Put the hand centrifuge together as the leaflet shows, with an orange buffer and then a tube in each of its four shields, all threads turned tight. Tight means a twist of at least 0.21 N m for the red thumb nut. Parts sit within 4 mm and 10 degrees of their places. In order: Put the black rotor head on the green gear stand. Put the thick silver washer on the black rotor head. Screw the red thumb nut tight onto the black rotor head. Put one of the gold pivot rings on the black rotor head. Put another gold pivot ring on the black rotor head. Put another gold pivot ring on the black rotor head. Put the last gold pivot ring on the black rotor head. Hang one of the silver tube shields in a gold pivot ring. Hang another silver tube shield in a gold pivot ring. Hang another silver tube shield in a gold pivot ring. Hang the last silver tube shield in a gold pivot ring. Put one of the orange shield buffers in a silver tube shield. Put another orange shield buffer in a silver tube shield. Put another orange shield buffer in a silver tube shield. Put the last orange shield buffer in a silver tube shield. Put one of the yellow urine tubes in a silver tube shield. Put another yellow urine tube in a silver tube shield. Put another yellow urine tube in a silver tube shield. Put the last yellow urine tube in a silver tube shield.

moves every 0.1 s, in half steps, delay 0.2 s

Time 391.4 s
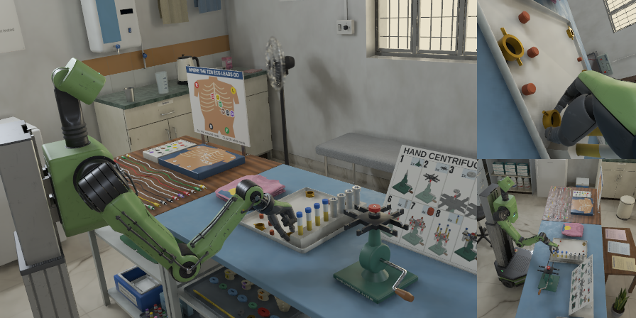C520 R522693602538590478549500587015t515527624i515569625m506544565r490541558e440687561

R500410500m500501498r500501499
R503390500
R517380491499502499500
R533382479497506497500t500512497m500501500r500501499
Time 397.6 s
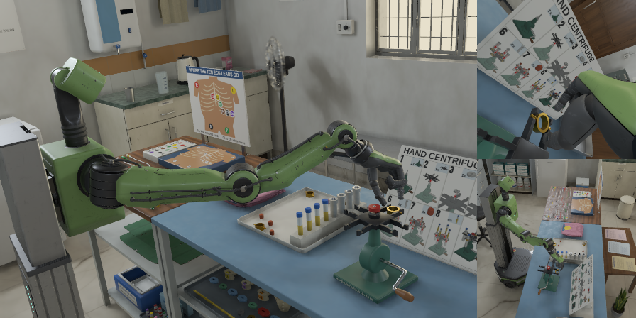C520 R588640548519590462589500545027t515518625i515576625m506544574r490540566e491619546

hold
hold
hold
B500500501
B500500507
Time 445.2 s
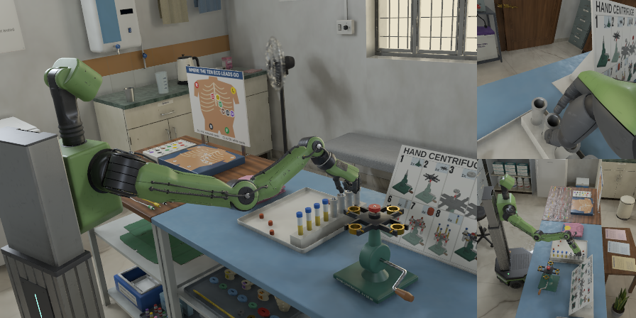C520 R576673630511594532595500468016t515525624i515568626m507544574r490541566e486648583

R500500500t500502500i501496499m499500500
Rt500507499i501493498m500500498r500500498
Rt501511497i501489496m500500497r500500497
Rt501512497i501490497m500500497
Rt501513497i502489497m500500497r500500497
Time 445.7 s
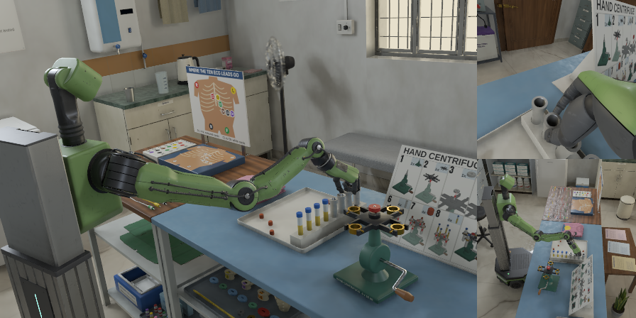C520 R576673630511594533595500468015t515525624i515565625m506544574r490541565e486648583

R500486500m500500497r500500497
R499462501500498500500m500500497
R499432501m500500497r500500497
R500410500500496500500
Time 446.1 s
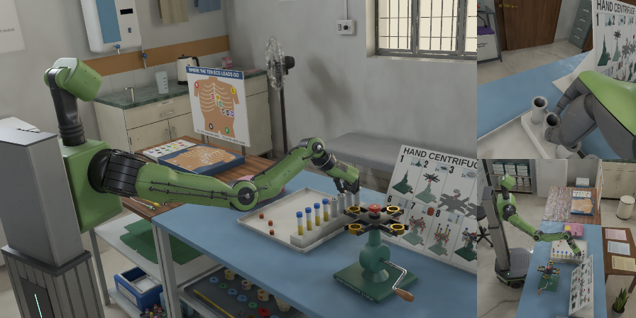C520 R576671630511594532595500468013t515526624i515565625m507544569r490541561e487646583

R502406489m500500497r500501497
R507418471499500501500
R514430446499508501500m500500497
R521436414499516504500m500500497r500501499
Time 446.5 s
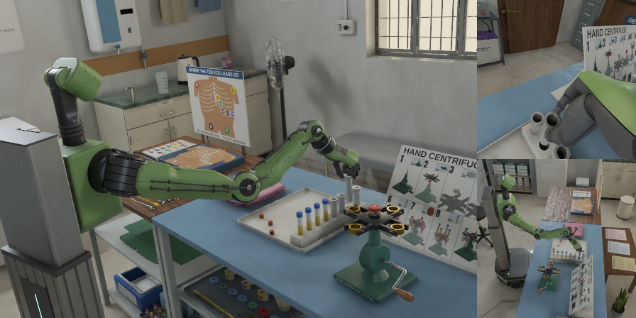C520 R576654629510594532595500470013t515526624i516565625m507544566r490541557e490638584

R525442393499522504500
R524446381499524504500
R521450381500524503500
R520452380500524503500
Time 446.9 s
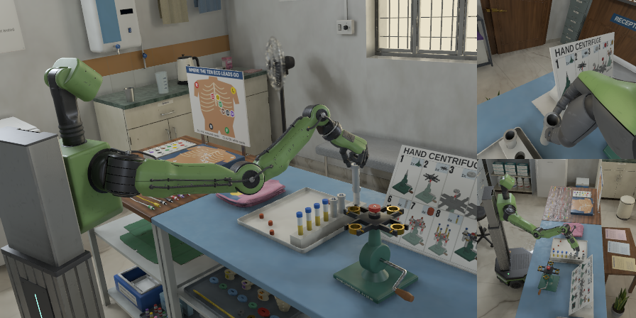C520 R581642611511595530591502459013t515526624i516565625m507544563r490542556e494630576

R515454379501524501500
R514454378503526500500
R511456378503526497500
R510458376504526496500
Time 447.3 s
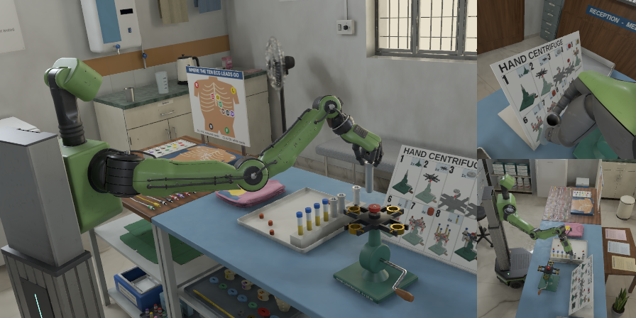C520 R585633589514595529584504446013t515526624i516565625m507544563r490542556e496625568

R508464378501524496500
R507474379498522496500
R503488395497518497500
R502498423496512499500
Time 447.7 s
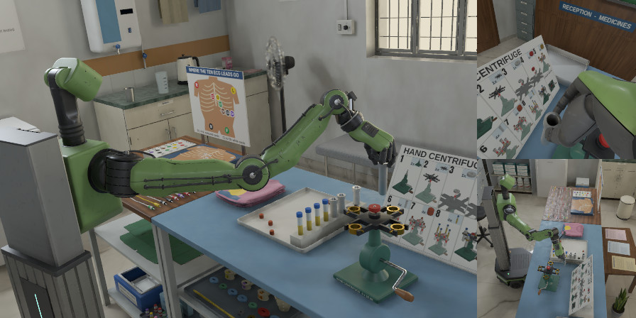C520 R588624561523593528572504431013t515526624i516565625m507544563r490542556e497619553

R501504455497508500500
R499504480497504500500
Rt502512497i501489497m500501500r500501500
hold
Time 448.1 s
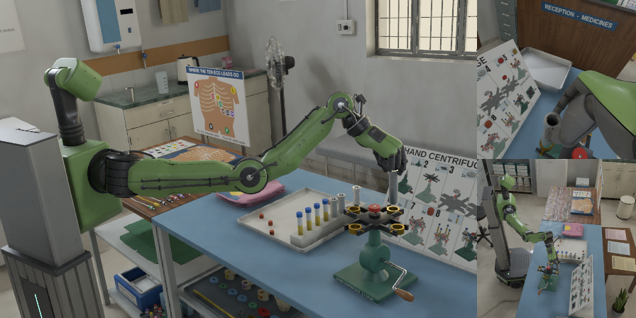C520 R588623547525593525566502425013t515526624i516565625m507544563r490542556e497618548

R499498501
R499500501500502500500
R497506503503506500500
R496510502503510500500
